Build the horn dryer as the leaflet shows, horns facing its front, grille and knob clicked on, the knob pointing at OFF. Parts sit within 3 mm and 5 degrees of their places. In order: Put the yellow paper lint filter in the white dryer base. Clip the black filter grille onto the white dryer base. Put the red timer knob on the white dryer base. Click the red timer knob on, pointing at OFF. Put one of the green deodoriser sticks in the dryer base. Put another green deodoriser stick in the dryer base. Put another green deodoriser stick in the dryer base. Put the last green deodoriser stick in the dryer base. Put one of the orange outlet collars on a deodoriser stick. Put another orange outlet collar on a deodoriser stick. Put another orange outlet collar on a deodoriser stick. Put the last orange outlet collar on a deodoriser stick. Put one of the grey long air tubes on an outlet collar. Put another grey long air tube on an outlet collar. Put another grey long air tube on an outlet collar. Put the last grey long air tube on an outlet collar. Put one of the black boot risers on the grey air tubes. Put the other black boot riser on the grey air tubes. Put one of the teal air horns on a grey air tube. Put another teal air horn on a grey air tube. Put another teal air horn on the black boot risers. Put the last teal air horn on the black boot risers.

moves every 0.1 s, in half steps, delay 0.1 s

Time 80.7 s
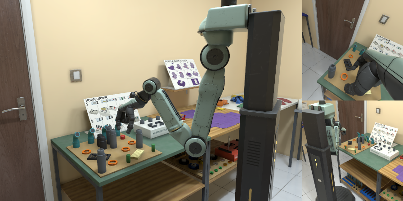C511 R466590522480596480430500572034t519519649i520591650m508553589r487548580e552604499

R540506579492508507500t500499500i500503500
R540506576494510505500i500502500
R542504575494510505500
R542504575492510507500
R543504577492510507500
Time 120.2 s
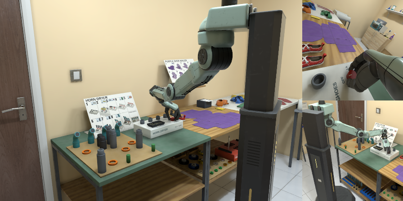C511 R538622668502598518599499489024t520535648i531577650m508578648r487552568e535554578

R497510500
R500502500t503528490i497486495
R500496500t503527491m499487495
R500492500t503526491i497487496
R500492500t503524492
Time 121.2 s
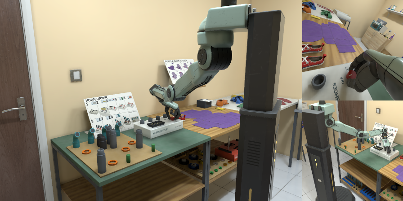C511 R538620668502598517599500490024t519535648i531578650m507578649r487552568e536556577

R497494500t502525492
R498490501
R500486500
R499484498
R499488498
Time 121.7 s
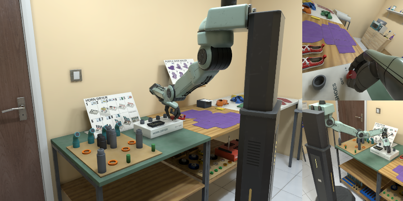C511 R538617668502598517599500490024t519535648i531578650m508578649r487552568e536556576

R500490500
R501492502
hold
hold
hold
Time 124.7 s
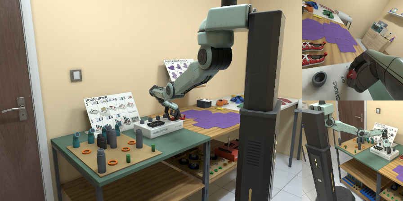C511 R538622668503599515600498492023t519536647i531578650m508579649r487552568e535552578

R500496500t504527491i498486495m500486495
R499494498t503526492m500487496
R499492498i498486496
R498494501t503525491
hold
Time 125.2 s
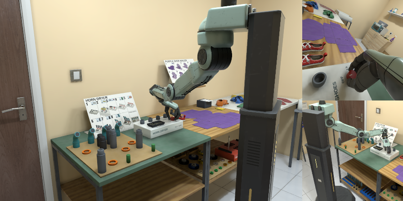C511 R538620668502599515600499493024t519536648i531578650m508579649r487552568e535554578

Rt503523492i498487496m500487495
hold
Rt502522493m500488495
R500496500
R500494500
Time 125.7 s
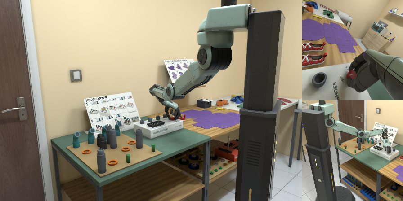C511 R538620668502599514600499493024t519536648i531578650m508579649r487552568e535553578

R498490501
R500488500
R499486498t503524492m500487495
R499488498
R500490500
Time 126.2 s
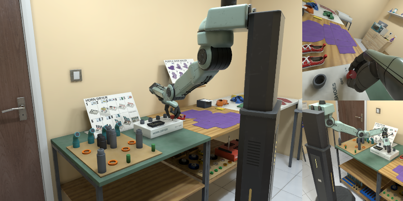C511 R537617668502599515600499493024t519535648i531578650m508579649r487552568e535555577

R500492500
hold
hold
hold
R500506503498502501500
R501514504497504503500
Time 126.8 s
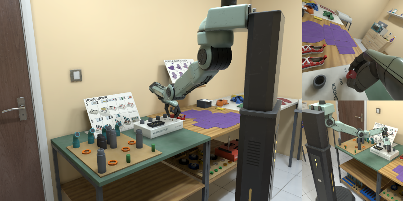C511 R537616668502599514600499492024t519535648i531578650m508579649r487552568e535553578

R501516504
R501518502
R500516497
R499518493
Rt502525491
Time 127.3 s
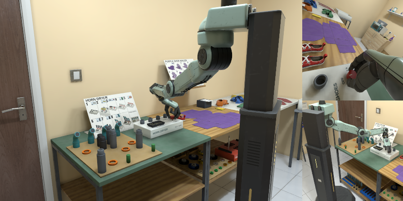C511 R538619669501599514600500491023t520535648i531578650m508578649r487552568e535550580

R499518496
Rt501527491i497486496
Rt502528490m499486495
Rt502530489i497485495
R499516496t502529490
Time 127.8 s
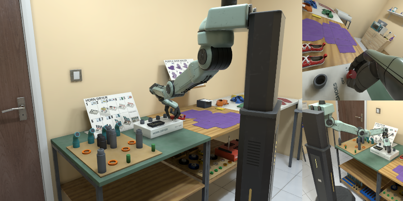C511 R538619669502599514600500491023t520536648i531578650m508578649r487552568e535550580

R499512496
R500506494
R500498494
R500492497
R500486500t502528490i498486496
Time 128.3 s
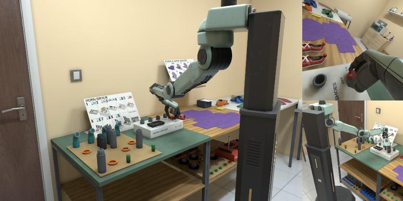C511 R537618668501599513600500491023t519535648i531578650m507578649r487552568e535552579

R500486500
R500490500t502527491i498487496
hold
Rt502525491m500487495
hold
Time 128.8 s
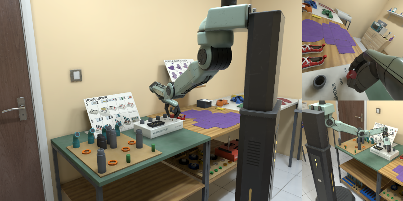C511 R537616668501599513600500491023t519535648i531578650m507578649r487552568e535552579

hold
R499506496500496500500
R500512494500494500500
R499516496
R499516498
R500516503
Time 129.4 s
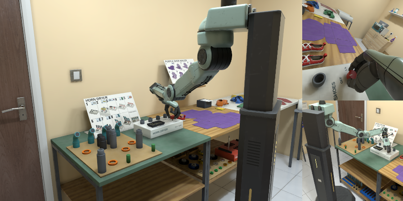C511 R537618667501599513600500494023t519535648i531578650m507579649r487552568e536555577

R501516504
R500516503498500501500t503527491m500486495
R500516503t503529490i498487496
hold
hold
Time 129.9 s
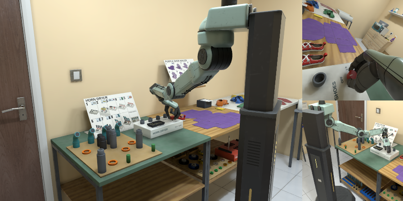C511 R537619668501599513600500493023t518535647i531577649m507578648r487552568e535553578

R500514503
R500510503
R498504501
R497494500
R497482500
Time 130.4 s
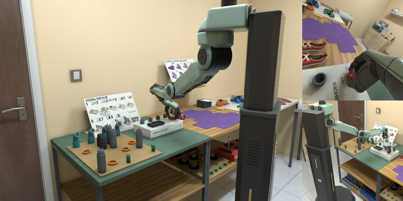C511 R538619668501599513600500493023t518536647i531577650m508579649r487552568e536553578

R497480500t504527491m500485494
R500486500
R501492502t504526491i498488496
Rt503525492m500486495
hold
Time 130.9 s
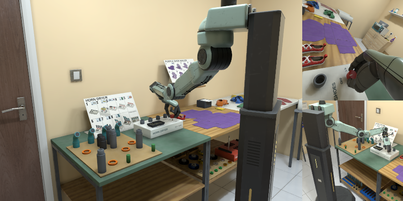C511 R537616668501599513600500493023t519535648i531577650m508579649r487552568e536553578

hold
R503506500500506500500
R506512500498510501500i498489497m499487495
R504516502497508500500t503525492
R500518500
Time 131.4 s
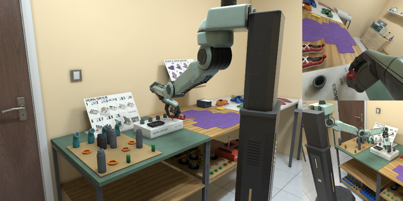C511 R538617668501599512599501489024t519535648i531577649m508578649r487552568e536550580

R497516497
R496514498
R496508501
hold
hold
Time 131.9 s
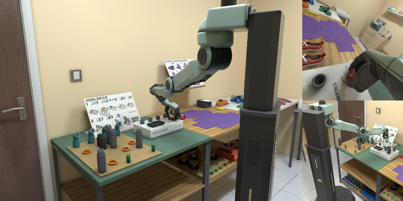C511 R538621668502599511599500488023t519536648i531578650m508579649r487552568e534544582

hold
R498504501
R498510501
R498514501
R497518500
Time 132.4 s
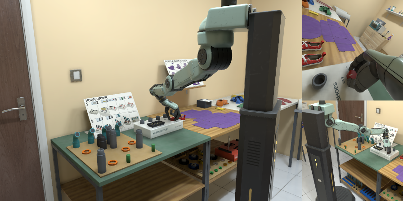C511 R538622668502599512599500488023t519536648i531578650m508579649r487552568e534542583

R499522498e498488501
R497526497t503526491i498487496m500486494e499496498
R497526497500500503500t504527491i498486496m500486496e501502502
Rt504528490i497485495
Rt504532488i497483494m499484495
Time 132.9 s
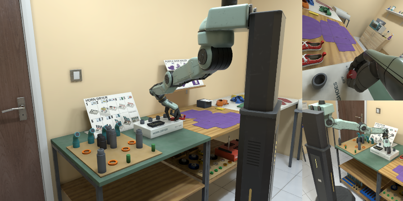C511 R538622668502599513599500488023t519536648i532577650m508579648r487552568e533537585

Rt504531489i497484495
Rt504531488
Ri497484495
hold
R497520497e505542488
R497512497e509564476
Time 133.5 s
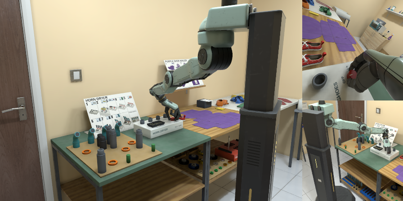C511 R538622668502599512599500488023t519536647i531577650m507579648r487552568e534539584

R499506496t504529489i498484495e507552481
R499500496e504532489
R499496496t504528490i497485495m500485495e500520494
R499496498t503527490i497485495m500486495e502510496
R499496498t503526491e500506500
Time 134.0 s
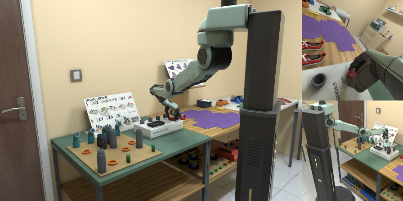C511 R538621668501599512599501488023t519536647i531578650m507579649r487552568e535547581

Rt503525491i498485495
Rt502525492i498486496
hold
Rt502524492m500487495
R499492498500498500500
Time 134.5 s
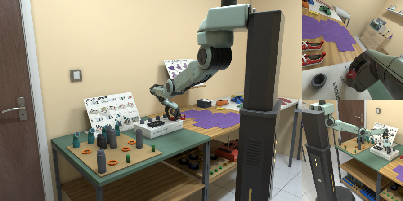C511 R538621668501599512599501488023t519536648i532578650m507579649r487552568e535548581

R500486500500496500500t502523492i497487496m500487496
R500480500500496500500
R500476500500494500500
R500480500500494500500
R502488499
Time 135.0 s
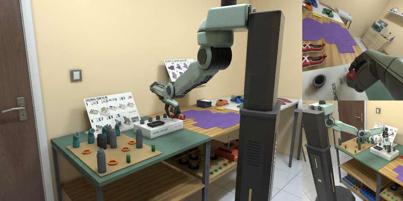C511 R538616668500599512600501493023t519536648i531578650m507579650r487552568e536553578

R502498499500498500500t502522493m500488495
R500506500
R500516500
R500520500
R500518500
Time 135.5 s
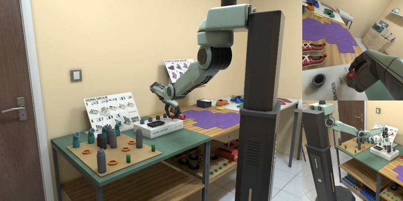C511 R538618668500599512600501494024t519535648i531578650m507578649r487552568e536554578

R500514500
R500514500
R500512500t502524492m500487495
R500506500
hold
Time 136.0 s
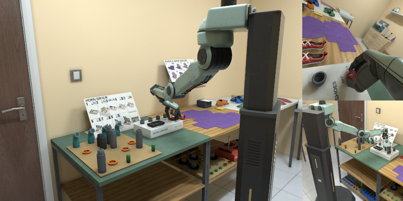C511 R538621668500599512600501493024t519535648i531578650m508578649r487552568e536552579

hold
R500502500
R500504500t501518494i499490497m500490496
Rt500506498i500497499m500497499
Rt500499500i500501500m500501500
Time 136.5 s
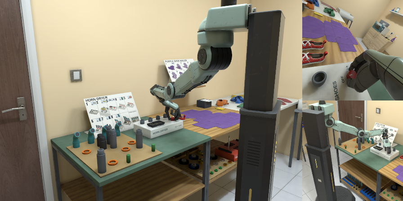C511 R538621668500599512600501493024t519535648i531578650m508578649r487552568e536552579

hold
Ri499501500m500501500
Rt500500499i500501500m500501500
Rt500498500i500503500m500504501
R500500500t500493500i500508500m500508501r500498503
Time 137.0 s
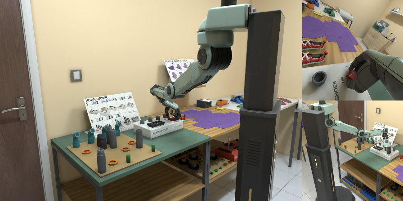C511 R538622668500599512600501493029t519532648i531581650m508580649r487552568e536552579

Rt500492501m500510501r500497507
Rt500495501i500504500m501510501r500497508
R500500500m501507501r500498507
R500490500m501505501r500499505
R500478500t500503500i500498500m500501501r500500504
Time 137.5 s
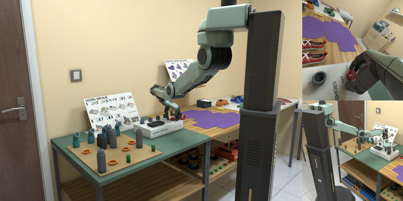C511 R538621668500599512600501493044t519525649i531587650m508591650r487548577e536552579

R500468500t500506500i500495500m500495500
R502466499500498500500
R502478499499484498500t500505500i500495500m500494500
R500494500497472497500t500504500i500495500m500494500
R500500500497466497500t500504500i500495500m500495500
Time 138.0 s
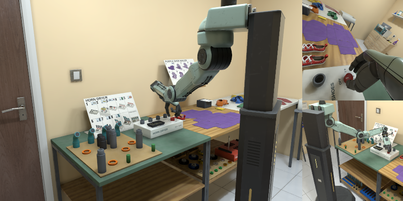C511 R538614668500599511600500505031t519533649i531580650m508585650r487549580e537559575

R500498500497464497500t500504500i500495500m500494500
R502498499497464497500t500504500i500495500m500494500
R502500499497464500500t500504500i500495500m500494500
R502500499497462500500t500504500i500495500m500494500
R500500500497462497500t500504500i500495500m500494500
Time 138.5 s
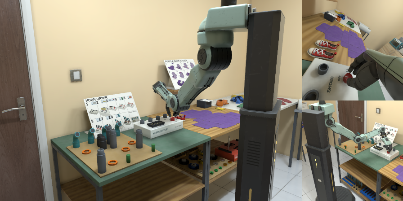C511 R538614667498600508593499536018t520538649i531573650m508577650r487549580e540569568

R500500500497464497500t500504500i500495500m500494500
R500498500499464498500t500505500i500494500m500494500
R500498500499464498500t500505500i500494500m500494500
R502500499497464497500t500505500i500494500m500494500
R502500499496464498500t500505500m500494500
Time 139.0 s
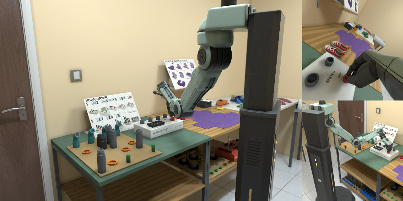C511 R538614667499600504574498567002t520545649i531565650m508567650r487549580e544576562

R500500500497464500500t500505500
R498498501499464498500t500505498i499497498m500497498r500500499
R500500500499464498500t502518493i497491496m499491495r500500497
R502500499497464500500t503528487i496486494m498486492r500500496
R500500500497468500500t503526489i497487495m498487494
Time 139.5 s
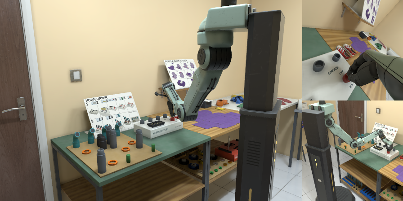C511 R538613667500600501543499590000t519552647i530561649m508560649r487549577e550581558

R500504500499478498500t502517493i498491496m499492496r500500497
R502506499500490500500t501509497i499496499m501497499r500500497
Rt500500499i499500500m501501501r500500497
R500502500t500499500i501500500m501501501r500500497
R500500500500500500500m500501500r500501497
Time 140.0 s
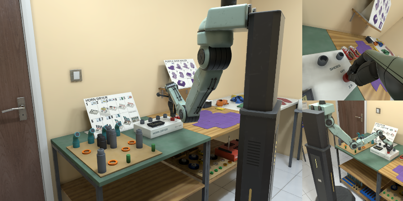C511 R538615667500600500533500594000t519550648i531561650m507561650r487549573e552582557

hold
R500502500i499499500r500501500
R498510501r500500501
R500516503t499502499m500499500r500500502
R501516502
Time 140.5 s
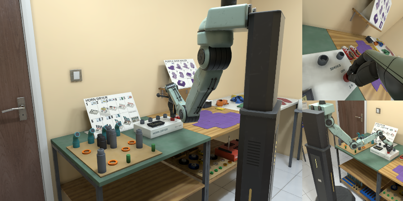C511 R538616668500600500533500594000t519549648i531561650m507561649r487550572e552582557

R502520499t501509497i499496498m500496498
R502524499t503526490i497489495m499489494
R502530499t506540479i495481490m499482489r500501499
R502536499t506540478i494481490m499482489r500501497
R500540497
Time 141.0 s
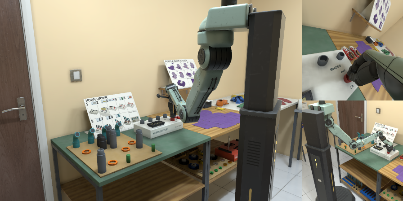C511 R538616668500600502533498594000t519553647i530559649m507558648r487550572e552583557

R502546496r500501497
R497550497r500501497
R497552497i493484492
Rt505537479
hold
R497550497t505536480m499484490
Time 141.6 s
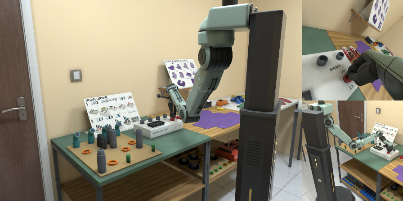C511 R539617668499600503533498594000t520554647i533557648m507558648r487552567e552583557

R497542497m499485490
R497534497
R497524497t506537479m499484490
R497516497
R497506497
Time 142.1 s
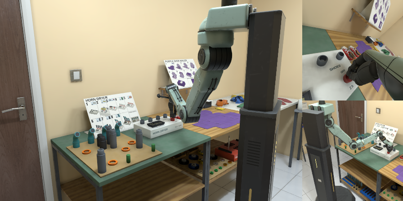C511 R539617668499600501534499594000t520555646i533557648m507558648r487552567e552583557

R497498497t505534481i493486493m499485491
Rt502519490i495495496m499495495r500499503
R499498498t500489500i498512500m501516501r500499506
Rt500471503i502528502m501527503r500496509
Rt500468503i501520501m501522502r500497508
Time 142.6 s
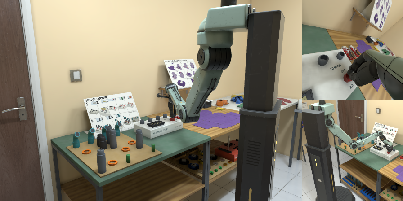C511 R538616667500600500533500594000t520554645i531566649m507565647r487550572e552583557

Ri500518500m501517501r500499506
Rr500501504
Rm500505500
Rr500500501
hold
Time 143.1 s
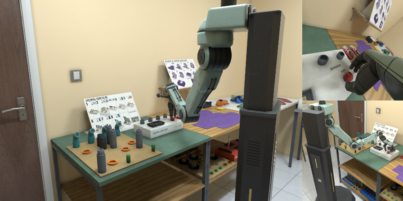C511 R538616667500600500533500594046t519524648i531589650m508589650r487549580e552583557

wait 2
R500504500
R501510502
R501518502
R500522500t500501500i500499500m500498500
R500518500t500505500i500496500m500495500
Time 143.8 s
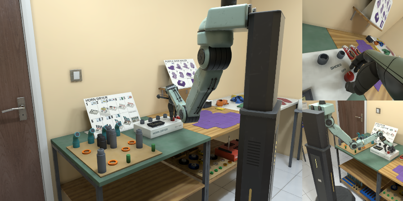C511 R539619668500600500533500594046t519524648i531589650m508589650r487548580e552583557

R500510500t500508500i500492500m500492500
R502506499t500510500i500490500m500490500
Rt500502500i499499500m500498500
R500496500t501515496i499494498m500493497r500500497
R500494500t503530490i498487496m499487494r500500496
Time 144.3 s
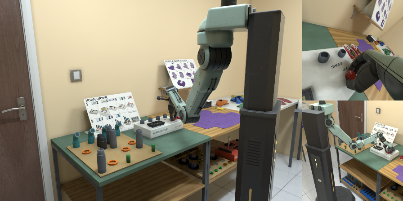C511 R539621668500600500533500594030t520531648i531581650m508580650r487548580e552583556

R500494500t505541483i498480494m499481492
Rt505538484m499483493r500500496
Rt505540483i497479494m500482493
Rr500500497
Rt505537485i497481494m500483493r500501497
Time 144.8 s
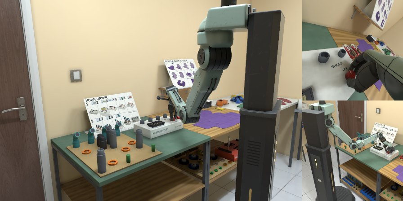C511 R539620667500600500533500594023t519535648i531579649m507577649r487549574e552583556

R498494501t504534487i497483495m500485494r500501497
Rt504530489i498485495m500487495r500501497
R498492501t503527491i498487496m500489496r500501497
Rt503524492i498488496m500490496
Rt502523493i498489497r500501498
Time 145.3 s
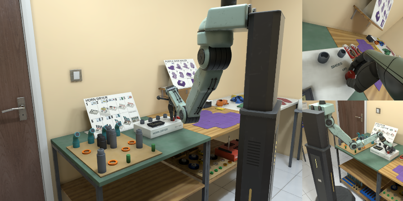C511 R539620667500600500533500594024t520535648i531579650m508577649r487550569e552583556

Rt502521493i498490497m500491496r499502498
R500494500
R500496500500508500500t503523493i499489497
R500498500500516500500
R498498501500518500500t503526492i498488497m499489496
R498500501500516500500
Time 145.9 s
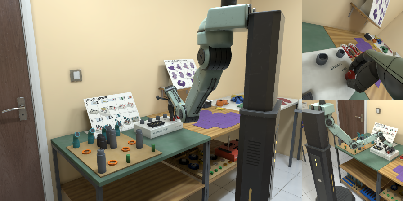C511 R539620668500600500542500591024t518534648i531578650m508577649r486552567e551582557

R500500500500510500500
Rt507525492m500490496
Rt507524493i498490497
hold
hold
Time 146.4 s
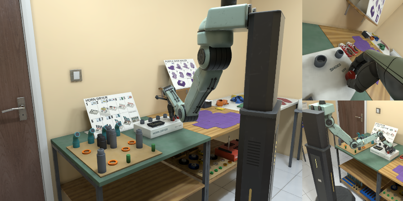C511 R538620668500600500546500589024t518534648i530578650m508577649r486552567e550582557

Rt503512497i499495498m500495498
Rt499500500i500499500m500500501
Rt499499500i500501500m500501500
hold
Rt500500499i500501500m500501500
Ri500501500m500502500
Rt500496500i500505500m500505500r500500501
Rt501492500i500507500m500509500r500498505
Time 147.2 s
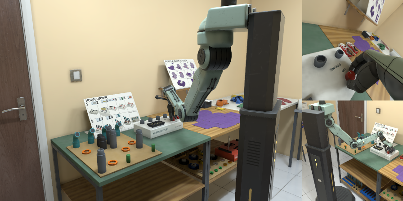C511 R539620668500600500546500589030t518531648i531581650m508580650r486552567e550582558

Rt501493501m500506500r501496508
Rt501497500i500502500r501497508
Rr500499507
Rt501501500r500500505
hold
